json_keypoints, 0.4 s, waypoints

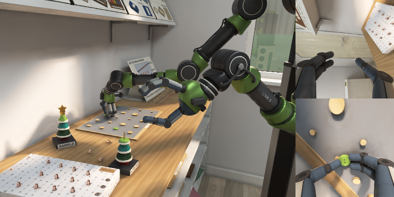R 717 -355 816, 9 -10 -99, -61 78 -13, 16, tips 0 -16 128, 12 17 130, -12 17 130. L 507 337 1092, 96 26 -13, -13 -3 -99, 53, tips 0 35 145, 12 -35 146, -12 -35 146. Base. Camera 512 907 1265, -1 -96 -26, -100 0 4
{"right": {"points": [706.5, -343.4, 934.8, 728.0, -369.4, 818.2, 706.1, -341.1, 813.5], "thumb": [0.0, -16.2, 127.8], "index": [11.5, 16.8, 129.9], "middle": [-11.5, 17.3, 130.3]}, "left": {"points": [392.0, 305.5, 1108.1, 502.2, 335.4, 1056.2, 511.4, 337.7, 1128.6], "thumb": [0.0, 35.4, 145.3], "index": [11.5, -34.7, 146.4], "middle": [-11.5, -34.7, 146.4]}, "base": [0.0, 0.0, 0.000]}

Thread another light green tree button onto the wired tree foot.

{"right": {"points": [703.3, -300.9, 965.6, 710.1, -309.5, 845.6, 696.4, -293.3, 845.6], "thumb": [0.0, -13.2, 126.4], "index": [11.5, 13.7, 128.5], "middle": [-11.5, 14.2, 128.7]}, "left": {"points": [391.9, 305.1, 1108.3, 502.2, 334.9, 1056.4, 511.4, 337.3, 1129.0], "thumb": [0.0, 35.8, 145.3], "index": [11.5, -34.3, 146.2], "middle": [-11.5, -34.3, 146.2]}, "base": [0.1, -0.1, 0.000]}
